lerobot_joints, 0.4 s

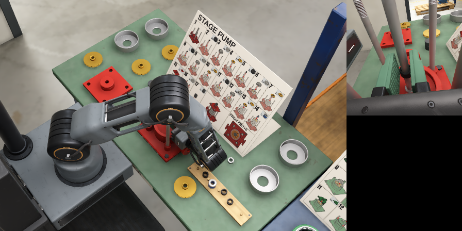R joints 38 52 111 53 100 13, 375 -60 115, 0 100 -1, 100 0 1, 18. Torso joints 498. Base. Camera -99 -590 1254, 36 39 -85, 76 -65 2
{"j1.pos": 38.2, "j2.pos": 51.7, "j3.pos": 111.1, "j4.pos": 52.8, "j5.pos": 100.2, "j6.pos": 13.3, "grip.pos": 19, "t1.pos": 497.6, "forward.pos": 0.0, "left.pos": 0.0, "turn_left.pos": 0.0}

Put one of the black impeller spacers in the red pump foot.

{"j1.pos": 38.1, "j2.pos": 51.9, "j3.pos": 110.9, "j4.pos": 52.9, "j5.pos": 100.0, "j6.pos": 13.3, "grip.pos": 31, "t1.pos": 497.6, "forward.pos": 0.1, "left.pos": 0.0, "turn_left.pos": 0.0}
